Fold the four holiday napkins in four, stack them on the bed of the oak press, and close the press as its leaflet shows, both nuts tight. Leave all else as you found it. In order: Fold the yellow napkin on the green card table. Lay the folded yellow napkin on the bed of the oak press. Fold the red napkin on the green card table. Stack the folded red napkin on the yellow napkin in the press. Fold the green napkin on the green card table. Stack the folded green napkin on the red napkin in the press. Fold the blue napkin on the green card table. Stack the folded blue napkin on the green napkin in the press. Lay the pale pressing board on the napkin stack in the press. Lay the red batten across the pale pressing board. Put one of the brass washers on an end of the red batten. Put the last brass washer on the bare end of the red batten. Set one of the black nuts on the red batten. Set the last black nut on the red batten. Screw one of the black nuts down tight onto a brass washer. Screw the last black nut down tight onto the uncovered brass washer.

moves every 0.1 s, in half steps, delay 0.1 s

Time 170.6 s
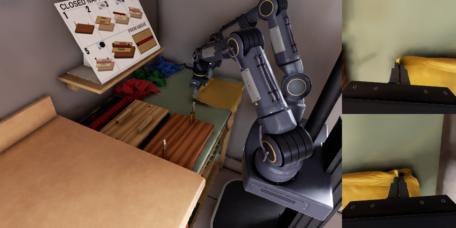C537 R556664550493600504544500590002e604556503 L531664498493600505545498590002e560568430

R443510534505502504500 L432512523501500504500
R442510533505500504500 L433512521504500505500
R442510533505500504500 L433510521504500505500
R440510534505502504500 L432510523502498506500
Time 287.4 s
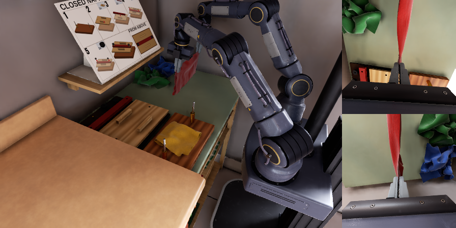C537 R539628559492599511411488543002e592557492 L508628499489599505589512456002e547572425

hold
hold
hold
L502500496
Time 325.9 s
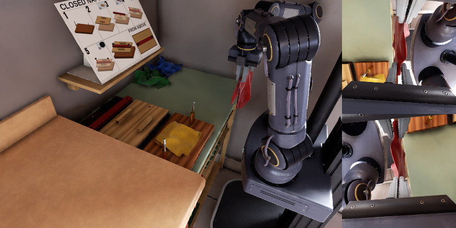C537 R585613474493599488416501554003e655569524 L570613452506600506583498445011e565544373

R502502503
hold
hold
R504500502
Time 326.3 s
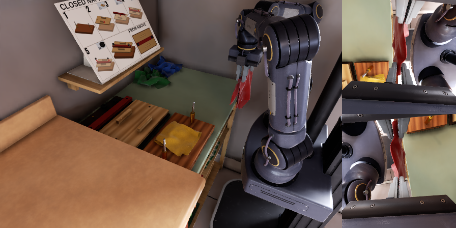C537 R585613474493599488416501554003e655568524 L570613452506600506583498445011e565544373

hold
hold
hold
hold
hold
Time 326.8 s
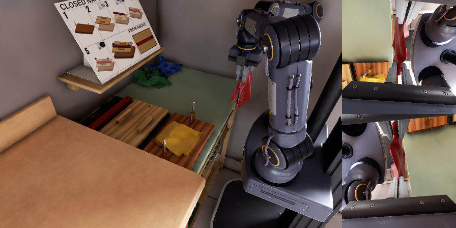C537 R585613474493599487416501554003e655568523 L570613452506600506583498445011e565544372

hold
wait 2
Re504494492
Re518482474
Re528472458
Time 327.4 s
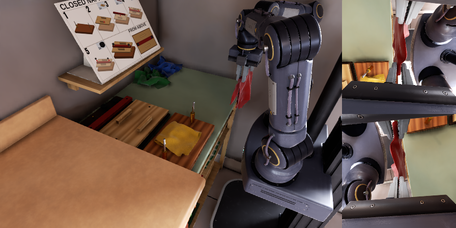C537 R585613474493599487416501554003e655567523 L570613452506600506583498445011e565544372

Re527470454
Re524474456
R499498498e521478458
Re519480460
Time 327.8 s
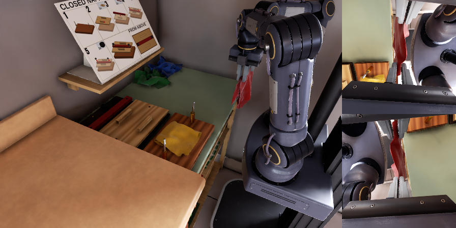C537 R586613475493599487416501555003e661561514 L571613453506600505583498445011e565544372

R502498499e516482462
Re515482463
Re511484466
Re511486469
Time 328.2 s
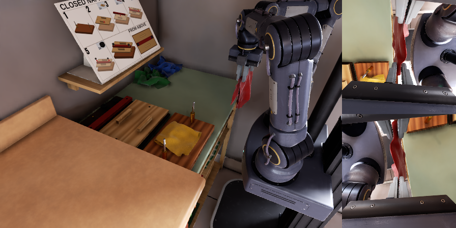C537 R586613475493599487416501554003e664557505 L571613453506600505583498445011e565544372

Re510488470
Re508488471
Re508490471
Re506490472
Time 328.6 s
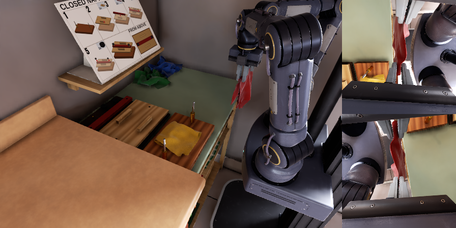C537 R586613474493599487416501554003e666555499 L571613453506600505583498445011e565544372

Re506490472
Re505490474
Re504492472
Re504492472
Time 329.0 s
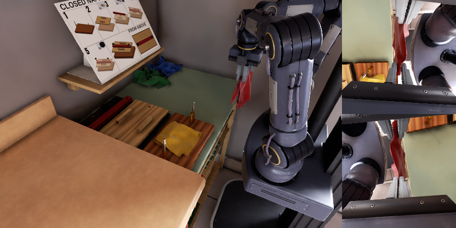C537 R586613474493599487416501554003e667552493 L571613453506600505583498445011e565544372

Re503492475
hold
hold
hold
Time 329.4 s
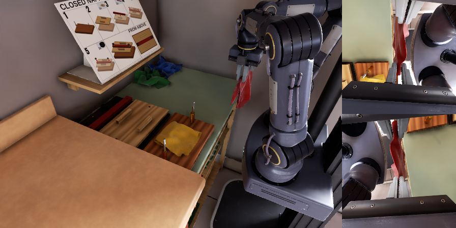C537 R586613474493599487416501554003e667551488 L571613453506600505583498445011e565544372

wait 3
R502500499500500500510
R502498499500500500507
hold
hold
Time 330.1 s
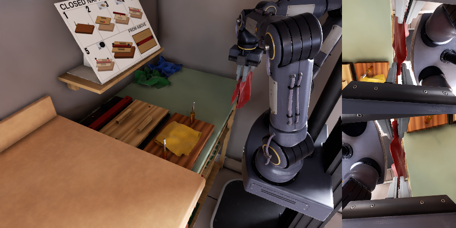C537 R586613475493599487416501554011e667551488 L571613453506600505583498445011e565544372

R500500497500500500507
hold
hold
R500498500
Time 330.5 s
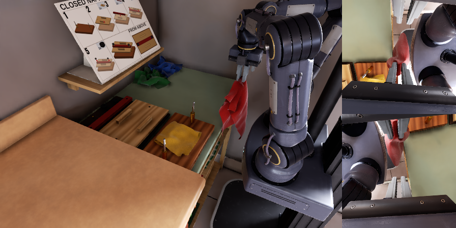C537 R586613474493599487416501554009e667551488 L571613453506600505583498445011e565544372

hold
hold
R502498499501500502510
hold
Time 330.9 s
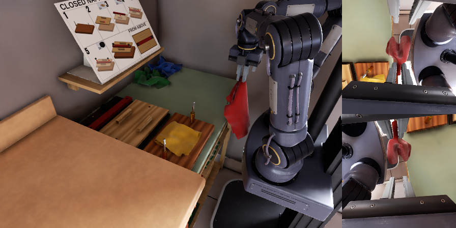C537 R585613475493599487416501554020e667551488 L571613453506600505583498445011e565544372

hold
R498490501
R498476507
R497468512
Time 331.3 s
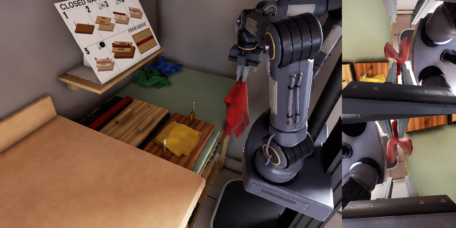C537 R585612475493599487416501554030e668551488 L571613453506600505583498445011e565544372

R497466515
R489476529502508499500 L503496500500508500500
R481494550503520498500 L507494502500522500500
R477506566505528496500 L508494504498532501500
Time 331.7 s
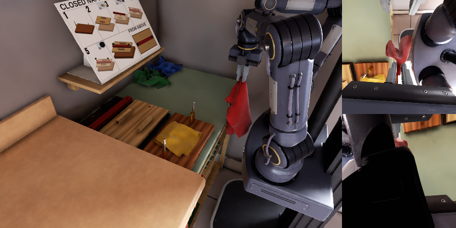C537 R584606479493599488417501556030e667551488 L571613453506600505582498443011e565544372

R477510568506530498500 L508494504498534501500
R475508570506530498500 L510494503498534501500
R477508568506530498500 L510494503498534501500
R477508568506532498500 L510494503501534502500
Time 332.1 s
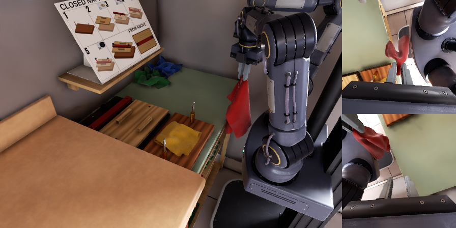C537 R579608494493599493431500572030e661548488 L573612454506600502566498425011e564544375

R477508571506532498503 L510494503501534502500
R484510561504528499500 L512494509500536500500
R496514544503522500504 L514498515499536498500
R506516534502520499500 L517500519500534500500
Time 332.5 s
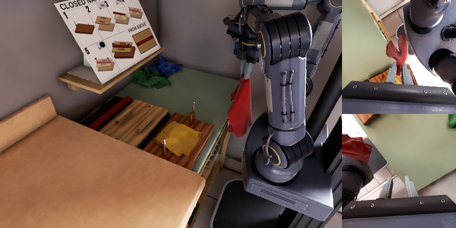C537 R574610508493600497449499586030e654546489 L574611455506600501545498411011e562545377

R509516531502520499500 L519500521502536499500
R507514532502520499500 L516500521502536499500
R507514532500520500504 L516502521502536499500
R507514532500518500500 L516502521502534499500
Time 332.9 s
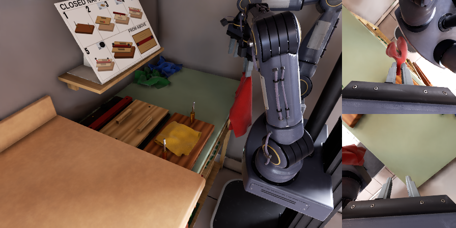C537 R575613516494600499462499592034e652546489 L578611460507600499520498402011e560546383

R509516534503520500500 L516500521502536496500
R506516534503520500500 L516500521502536496500
R506516531502518499504 L516500521502536499500
R506514531502518499500 L517500519502534499500
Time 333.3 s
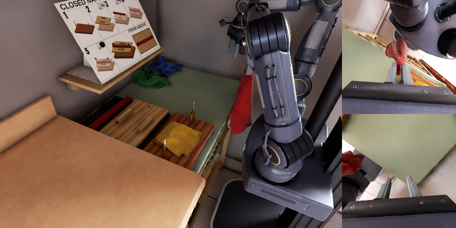C537 R577617523494600501475498597038e650546489 L581611465509600498494499400011e558548390

R507514532502520499500 L517500519502536499500
R507514532500520500500 L516500521502536499500
R507514532500520500500 L516500521502534499500
R506510524500514500500 L513500513502526499500
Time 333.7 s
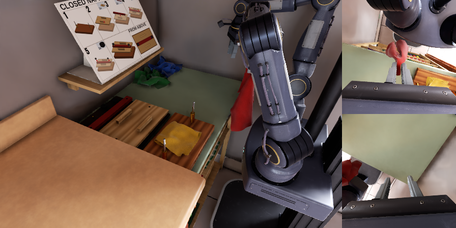C537 R578621530495600501489498599042e647545491 L584612470509600497469499405011e557550396

R505504509502506499503 L506500505
L502498499500502500500
hold
hold
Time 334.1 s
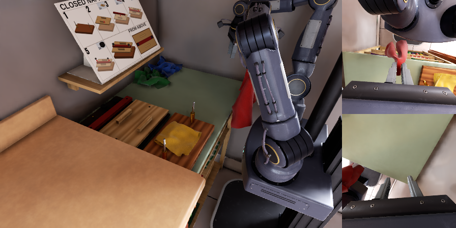C537 R578622534496600502496498600044e645545491 L585612472509600496458500409011e556551400

L500500497
hold
hold
hold
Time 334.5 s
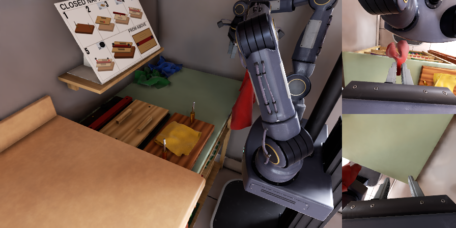C537 R578622534496600502496498600045e645545491 L585612472509600496458500409011e556551400

R500498497
hold
R498498494 L499500493
R499498493
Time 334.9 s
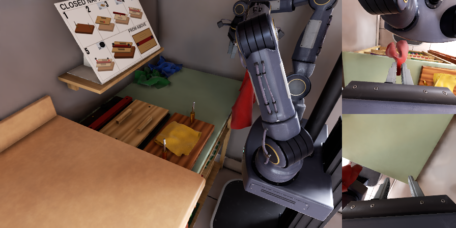C537 R578622534496600502495498600045e645545491 L585612472509600496458500409011e556551400

hold
hold
hold
hold
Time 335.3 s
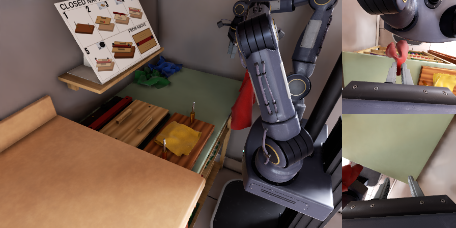C537 R578622533496600502495498600045e645545491 L585612471509600496458500409011e556551399

hold
hold
hold
hold
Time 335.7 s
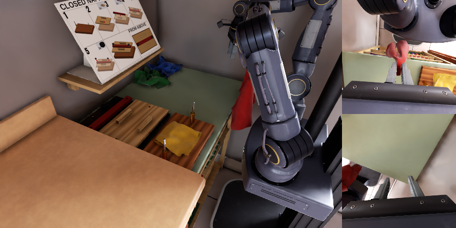C537 R578622533496600502495498600045e645545491 L585612471509600496458500409011e556551399

hold
hold
hold
hold
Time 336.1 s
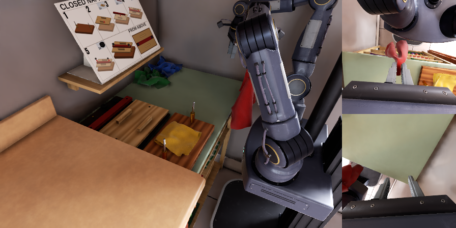C537 R578622533496600502495498600045e645545491 L585612471509600496458500409011e556551399

hold
hold
hold
hold
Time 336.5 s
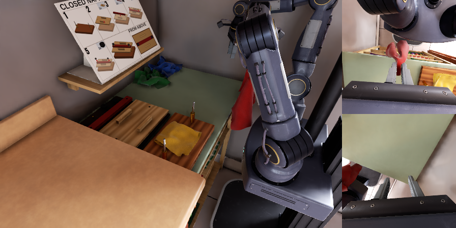C537 R578622533496600502495498600045e645545491 L585612471509600496458500409011e556551399

hold
hold
hold
hold
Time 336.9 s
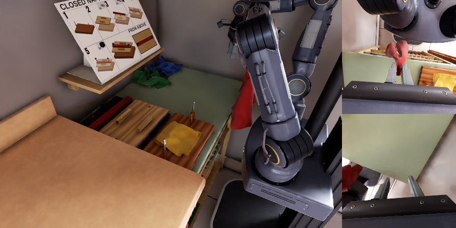C537 R578622533496600502495498600045e645545491 L585612471509600496458500409011e556551399

hold
hold
hold
hold
hold
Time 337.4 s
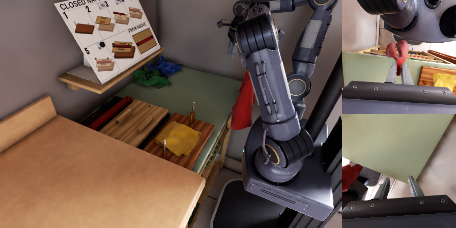C537 R578622533496600502495498600045e645545491 L585612471509600496458500409011e556551399

hold
L502530503
L505562509
L507580512
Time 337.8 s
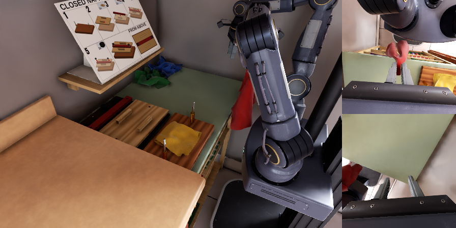C537 R578622533496600502495498600045e645545491 L585614472509600496458500409011e556552400

L507580512
L507578512
L503574513
L485560519
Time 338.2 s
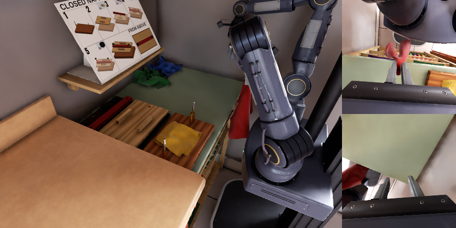C537 R578622533496600502496498600045e645545491 L587631475509599495458499409011e554555406

L466546524502500503500
L452538527
L455536527502500503500
L455536527502500503500
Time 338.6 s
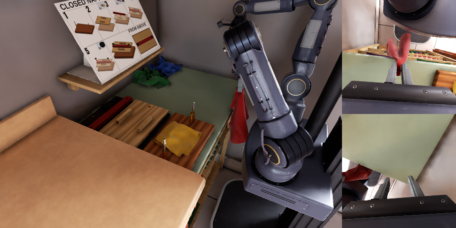C537 R578622533496600502495498600045e645545491 L580643480508600496458500409011e551560412

L455536527502500503500
L455536527502500503500
L455534527504500505500
L448526528
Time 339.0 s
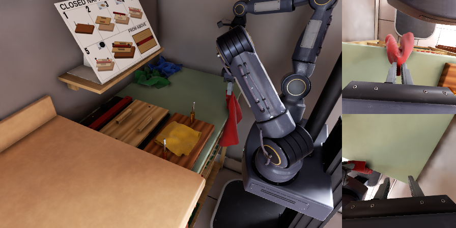C537 R578622533496600502495498600045e646545491 L571651486506600497458500409011e548565417

L442516527502500506500
L440512526502500506500
L442512527504500505500
L441512528504500505500
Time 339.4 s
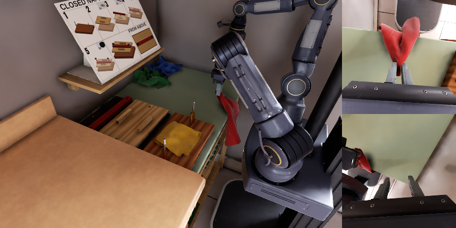C537 R578622533496600502495498600045e646545491 L559655493502600498458500409011e545570421

L440512526504500505500
L441512528502500506500
L441510528502500506500
L442512527504500505500
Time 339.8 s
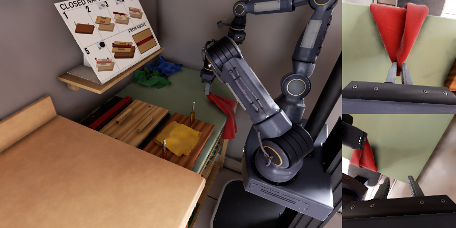C537 R578622533496600502495498600045e646545491 L546658499499600500458500409011e542575424

L440512526504500505500
L440512526504500505500
L441510528502500506500
L441512528502500506500
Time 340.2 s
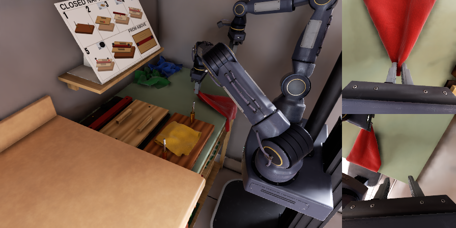C537 R578622533496600502495498600045e646545491 L533661505496600502457500410011e540582428

L442512527504500505500
L449512522504500505500
R500498497 L459510519505500506500
L463510518503500508500
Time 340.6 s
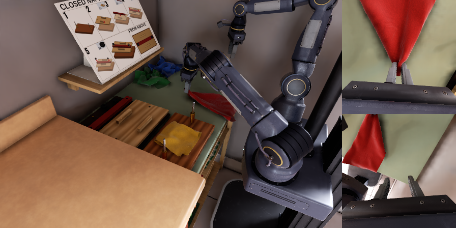C537 R578622533496600502496498600045e646545491 L521664511493600504457500410011e540590433

L462512517503500508500
L462514517502500506500
L464510515504500505500
L479504509
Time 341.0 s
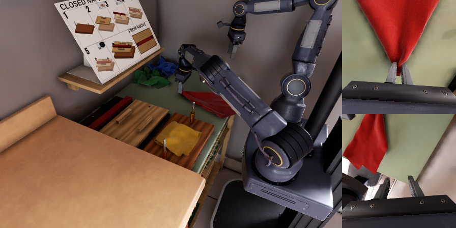C537 R578622533496600502495498600045e646545491 L513667515488599505457500410011e540597437

L493500501
L500498497501500502500
hold
hold
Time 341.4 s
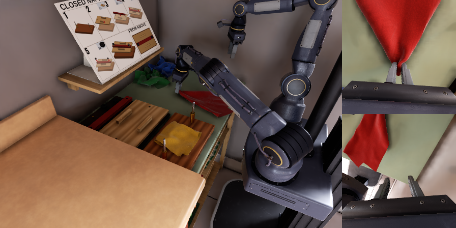C537 R578622533496600502495498600045e646545491 L510668517487599507457500410011e541599438

R501504494 L496500501506486501500
R501508492 L489500506511472501500
R501510492500498500500 L485500507514464502500
R501508492 L485498507514464502500
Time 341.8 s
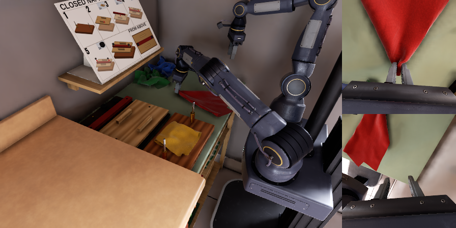C537 R578623533496600502496498600045e646545491 L509668517485599509466504406011e540598438

R501510492 L484500505512466503500
R501510489500498500500 L485500504512466503500
R501510489 L486500505512466503500
R501510489 L486498505512468503510
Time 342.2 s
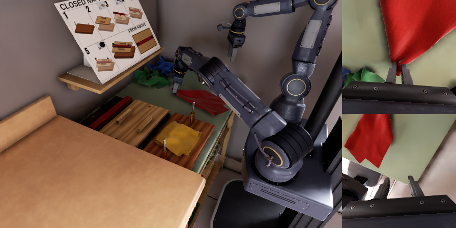C537 R578626531496600502494498600045e646545491 L505668519481597514491512401011e540597437

R499518483499498498500 L491500502508480501500
R497526477 L496500498503492500512
R496530472500498497500
R498530474500498497500 L502498499500502500524
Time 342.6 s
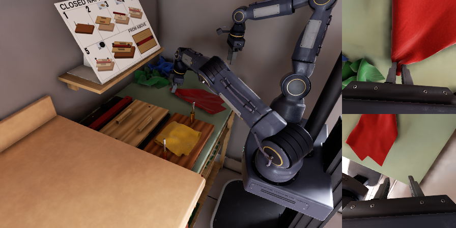C537 R578630528496600501493499600045e645545491 L503668520478596516507518402011e540597437

R499530473499496498500
R498530471 L502496496501500502500
R497534467499496498500 L502474493503494500500
R496540462500494497500 L504450492503490498500
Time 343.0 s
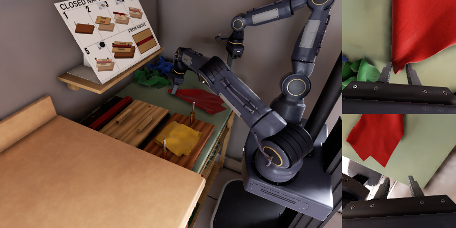C537 R577637523498600501491499600045e643545492 L503668520477596517506518402035e540596437

R495544461500492497500 L503438490503488498500
R496544462499494498500 L506440485503484498500
R497534470499496498500 L516444468501476494500
R496524475 L525452448501470492500
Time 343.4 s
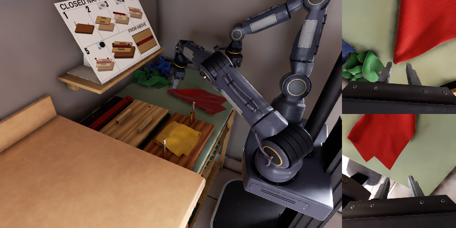C537 R576646516500600500486500599045e639546493 L504657518477596517515520403035e541590434

R497518480 L529458437500466490500
R497516480 L531458433500464490503
R497516480 L531458436500464490500
R497518480500500500497 L532458437500464490500
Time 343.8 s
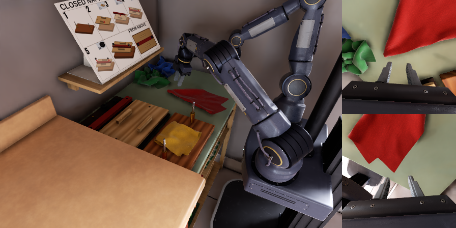C537 R575651511500600500486500599045e636546494 L510648507480597512539519410035e542577425

R497518480500498500497 L532458437500466490500e503456452
R497518480 L534456436500464490500
R497516480 L531456436500464490500
R498518481 L532458437500466490500
